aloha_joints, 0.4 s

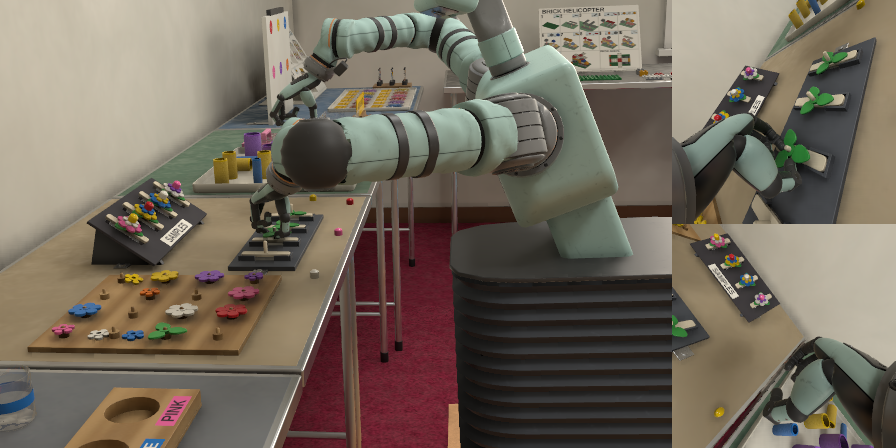R joints 117 98 -81 124 104 -74 68, 548 -266 152, 0 0 -100, 98 18 0, 17, tips 14 18 90, 14 60 91, 6 36 62. L joints 99 65 -77 125 75 -72 82, 534 79 22, 1 -1 -100, -86 51 -1, 7, tips 15 -25 91, 15 -51 92, 5 -37 56. Torso joints 81. Base. Camera 205 1478 453, 15 -95 -28, -99 -14 -4
[1.731, 1.141, -1.340, 2.185, 1.309, -1.250, 1.434, 0.09, 0.015, -0.025, 0.091, 0.015, -0.051, 0.092, 0.005, -0.037, 0.056, 2.041, 1.715, -1.409, 2.163, 1.811, -1.291, 1.194, 0.22, 0.014, 0.018, 0.090, 0.014, 0.060, 0.091, 0.006, 0.036, 0.062, 0.081, 0.000, 0.000, 0.000]

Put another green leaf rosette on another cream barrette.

[1.718, 1.135, -1.343, 2.182, 1.291, -1.245, 1.435, 0.19, 0.014, -0.018, 0.091, 0.014, -0.058, 0.091, 0.005, -0.037, 0.057, 2.041, 1.715, -1.409, 2.163, 1.811, -1.291, 1.194, 0.21, 0.014, 0.018, 0.090, 0.014, 0.061, 0.091, 0.006, 0.036, 0.062, 0.081, 0.000, 0.000, 0.000]
